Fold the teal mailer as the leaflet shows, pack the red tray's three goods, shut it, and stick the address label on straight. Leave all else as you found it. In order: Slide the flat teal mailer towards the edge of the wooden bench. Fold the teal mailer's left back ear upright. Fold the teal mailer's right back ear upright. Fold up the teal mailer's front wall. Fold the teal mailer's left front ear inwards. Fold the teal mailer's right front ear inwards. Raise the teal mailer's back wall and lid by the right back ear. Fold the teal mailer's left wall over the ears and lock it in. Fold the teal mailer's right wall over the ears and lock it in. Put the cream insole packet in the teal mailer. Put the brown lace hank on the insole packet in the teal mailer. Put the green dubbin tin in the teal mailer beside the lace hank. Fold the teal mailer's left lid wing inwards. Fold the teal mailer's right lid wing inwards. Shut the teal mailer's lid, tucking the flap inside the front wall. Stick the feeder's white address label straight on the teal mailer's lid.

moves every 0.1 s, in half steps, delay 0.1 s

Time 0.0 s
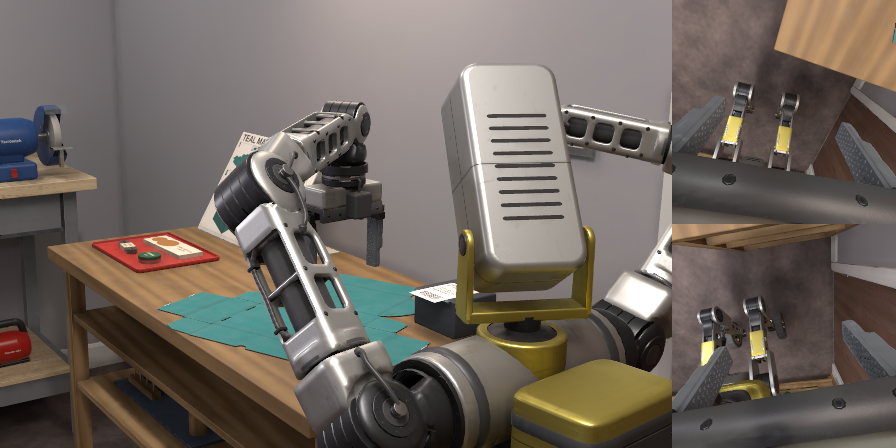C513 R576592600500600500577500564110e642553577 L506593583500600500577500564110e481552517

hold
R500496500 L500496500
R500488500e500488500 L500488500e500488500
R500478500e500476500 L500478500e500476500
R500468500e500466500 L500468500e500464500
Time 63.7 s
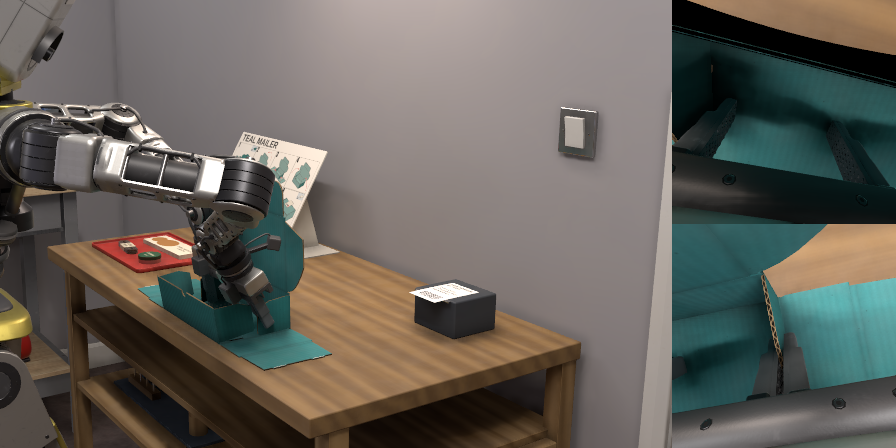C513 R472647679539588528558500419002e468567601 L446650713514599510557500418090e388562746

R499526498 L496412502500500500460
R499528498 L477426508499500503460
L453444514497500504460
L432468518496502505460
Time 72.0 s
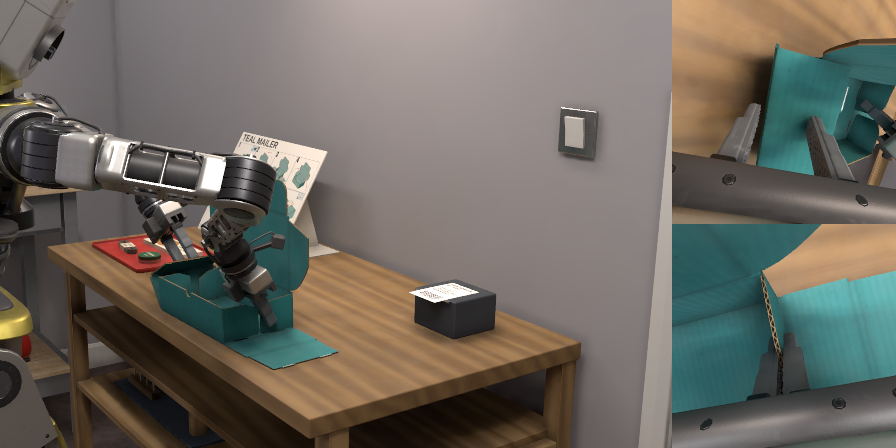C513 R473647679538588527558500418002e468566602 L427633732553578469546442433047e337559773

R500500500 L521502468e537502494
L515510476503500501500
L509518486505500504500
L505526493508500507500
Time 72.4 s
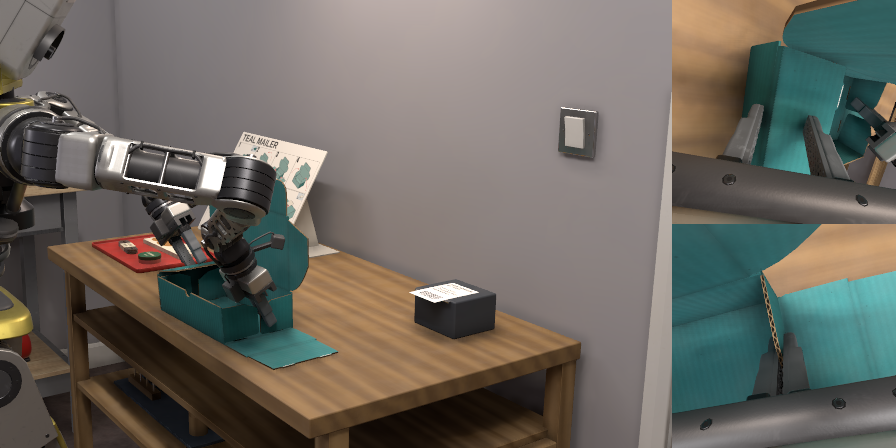C513 R473647679538588527558500419002e468566602 L432633725553579469546442433041e344559772

L500532500515498508500
L497534504520496507500
L497530504522496507500
L499524503522496507500
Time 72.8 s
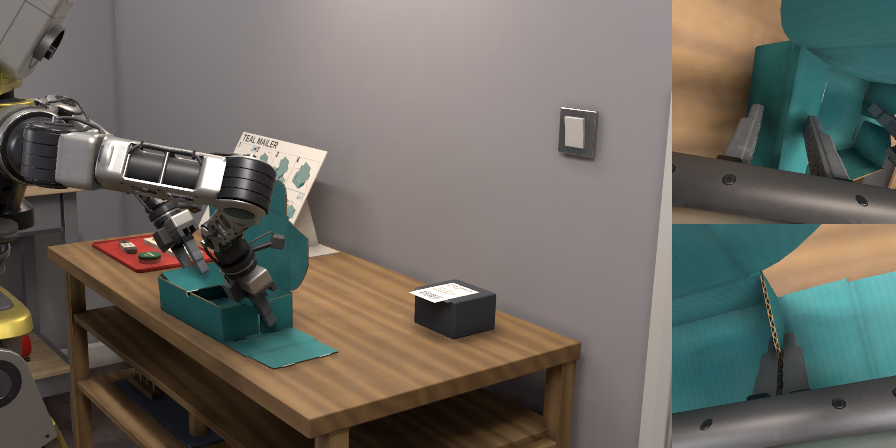C513 R473647679538588527558500419002e468566602 L433638724550584477550451428041e350561771

L502520504522496507500
L502518504522496507505
L504518503521496505500
L505518502521498505500
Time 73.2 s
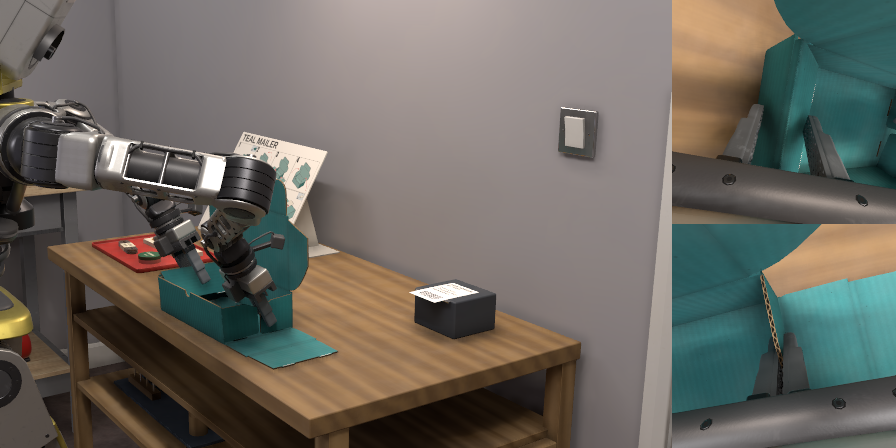C513 R473647679538588527558500419002e468566602 L433642724548587490553463424041e356563769

L504518500521498505500
L504518500522498504505
L506518499528498505500
L508518498532496505500
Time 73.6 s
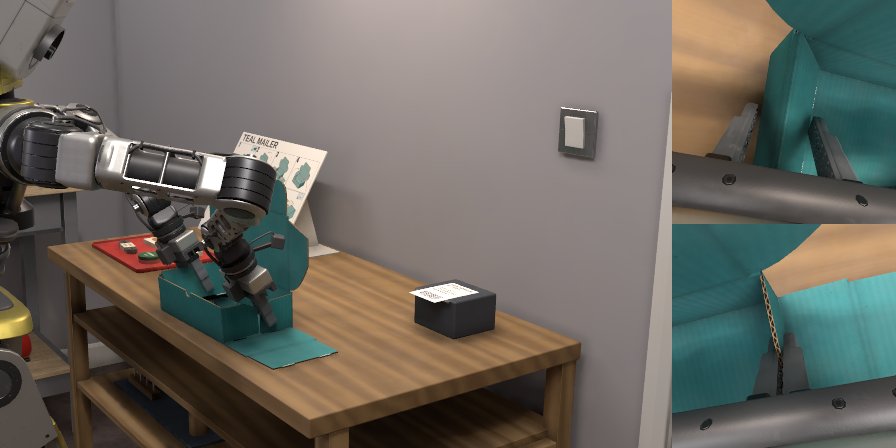C513 R473647679538588527558500419002e468566602 L434645724545589506555478420052e363565765

L507518501531498504500
L505516504527498504486
L498512508515500503500
L492512511505500502474
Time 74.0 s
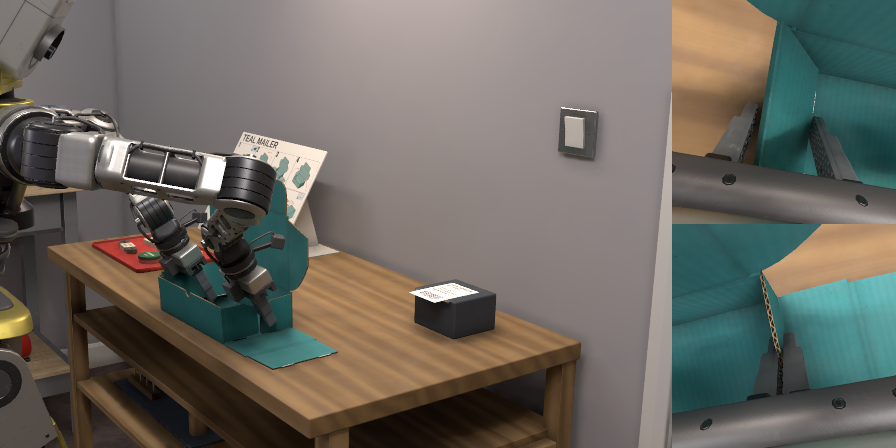C513 R473647679538588527558500419002e468566602 L436648724541587526557498418050e372567759

L490510515
L490508512500502496490
L488508516500502496490
L490506515501504497490
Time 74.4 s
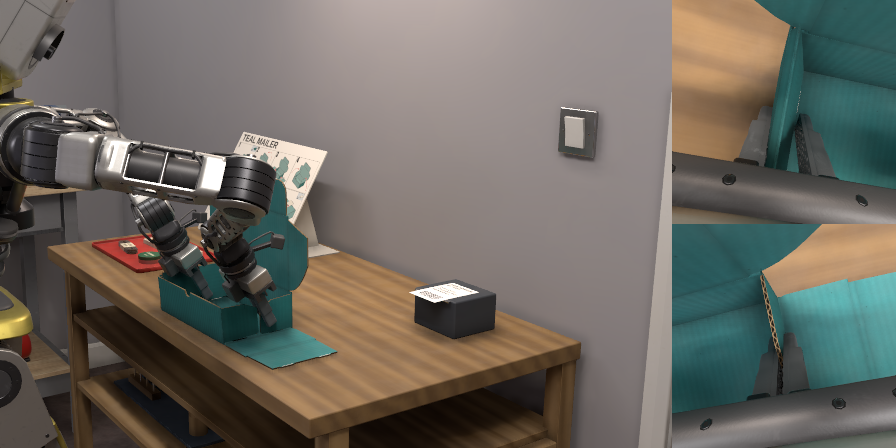C513 R472647679538588527558500419002e468566602 L434648726539587529558501419023e372567760

L492508511501504497490
L495508507501504497492
L496508505502502499493
L499508503502502499495
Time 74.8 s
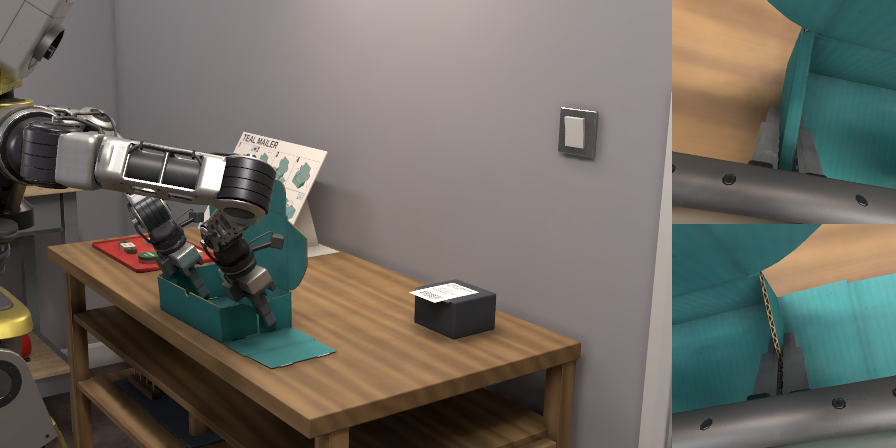C513 R472647679538588527559500419002e468566602 L433648728540587529558500418010e370567761

L498508501499502498495
L498508501499504498500
hold
hold
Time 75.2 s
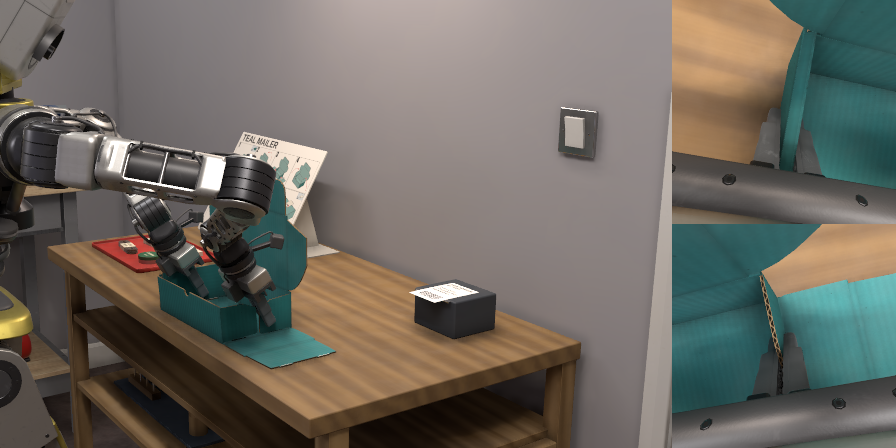C513 R472647679538588527559500419002e468566602 L433649728540587530559500419008e370567761

hold
L498514501500504500508
L498520501
L498526501
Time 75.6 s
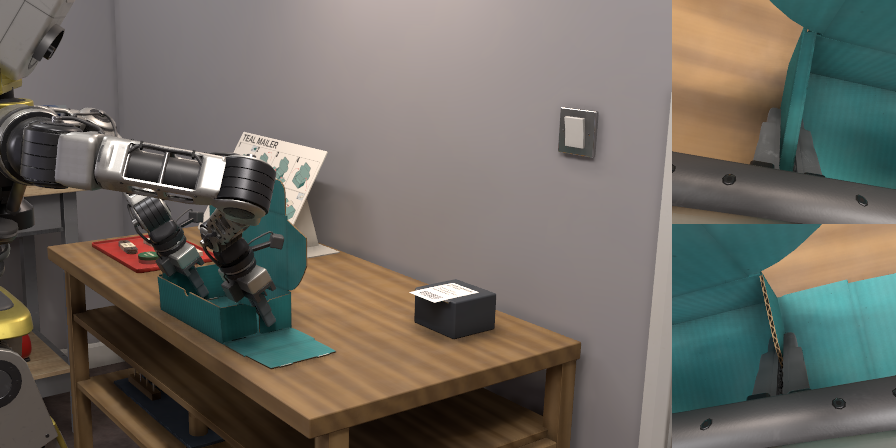C513 R472647679538588527559500419002e468566602 L433649728540587530559500419008e370567761

L498530501
L498536501
L498540501498504501508
hold
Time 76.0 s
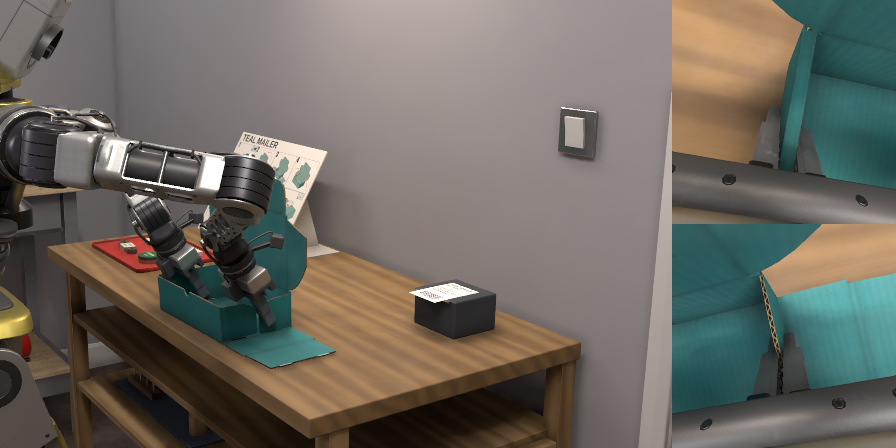C513 R472646679538588527559500419002e468566602 L433649728540587530559501419010e371567760

hold
hold
L499532503503504496510
L500534504503504496504
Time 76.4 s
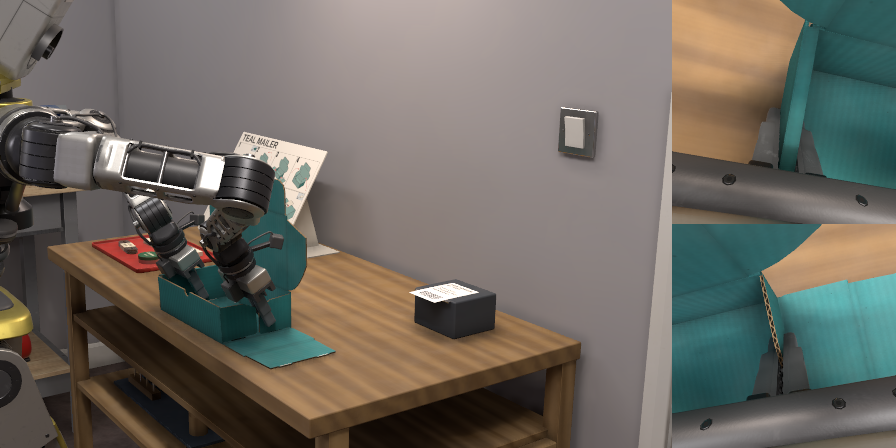C513 R472647679538588527559500419002e468566602 L433650728539588529558500419010e371567760

L497536506
hold
L498536508
L498536508
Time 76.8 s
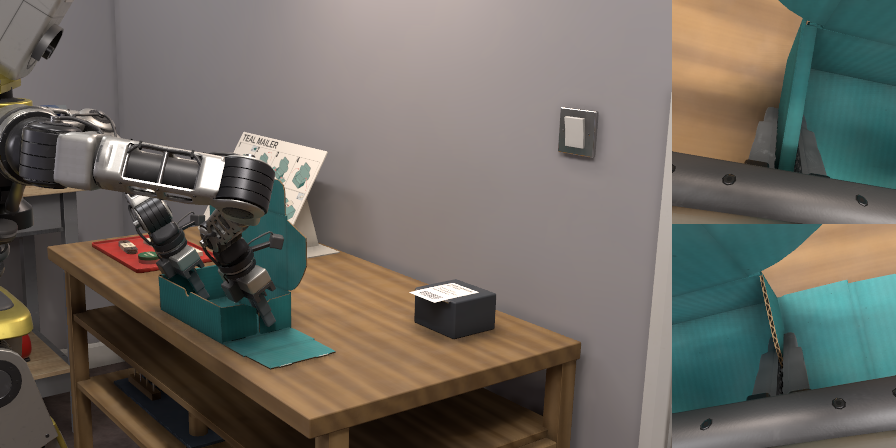C513 R472647679538588527559500419002e468566602 L433650727539588527557500418014e370567761

hold
hold
hold
hold
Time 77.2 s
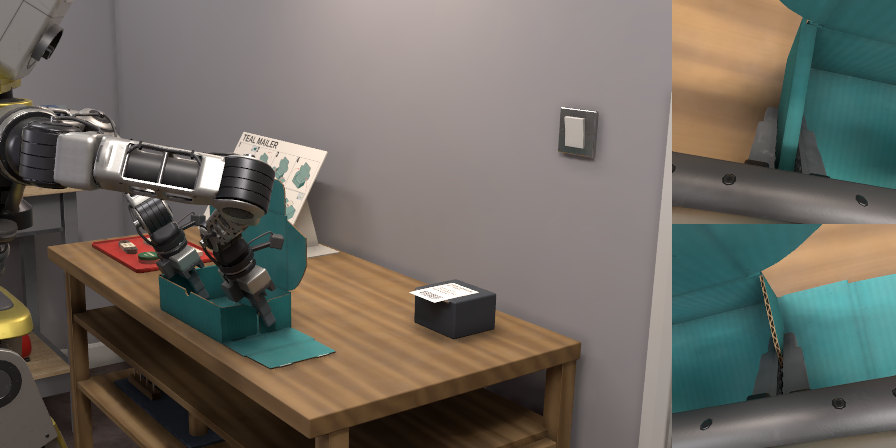C513 R472647679538588527559500419002e468566602 L433650727539588527557500418014e370567761

R505500502500502500520 L498536508506500494486
hold
hold
hold
R501484502 L499532507e503514496
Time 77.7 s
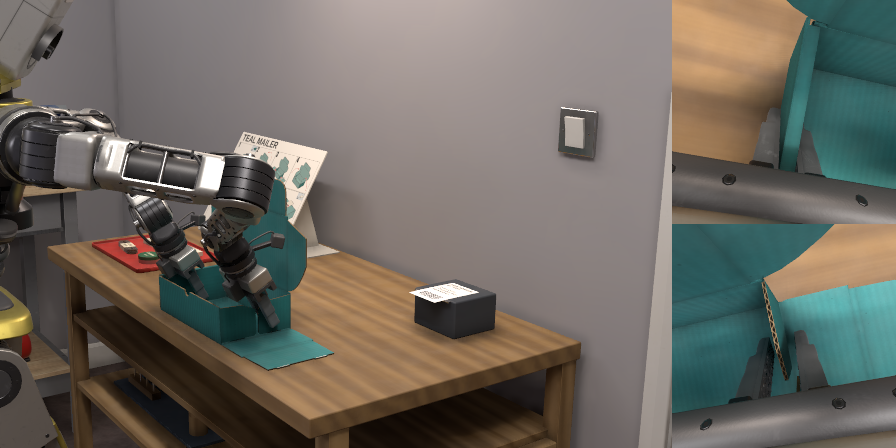C513 R473646679538588527558500419022e468566602 L433650727539588527557500418009e370567760

R501448502 L499526507
R507426492497500504500 L499524507
R514430475490500512500
R522452456484500520478
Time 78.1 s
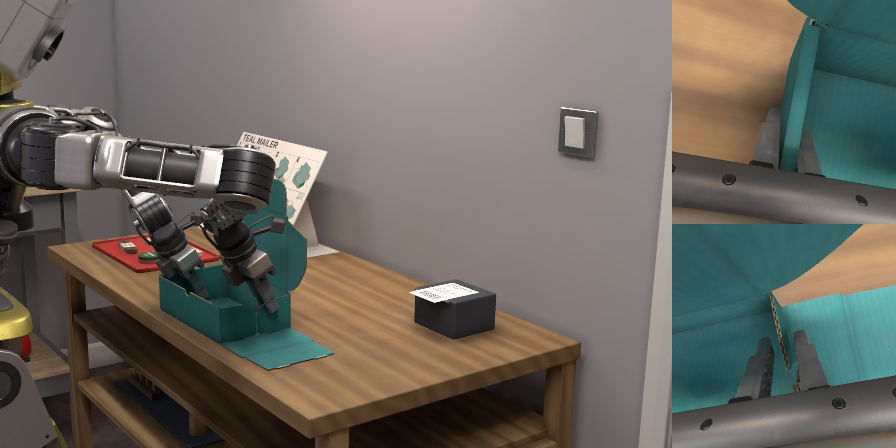C513 R473637678538589527558500419022e468561599 L433650727539588527557500418009e371566760

R526478443480500527500
R534502432479502529500
R543520423481502528500e492492464 Le499516498
R548536420484500525500
